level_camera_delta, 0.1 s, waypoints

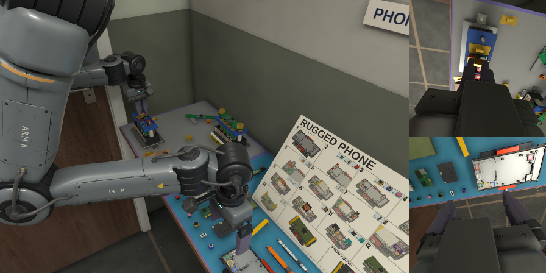R 46 571 389, 0 100 0, 51 0 -86, 94. L -256 582 940, -1 100 8, 86 -3 51, 15. Base. Camera 1497, -1 60 80, 100 2 0

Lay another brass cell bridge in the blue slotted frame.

R500500500 L501500501500502500496 B500500500
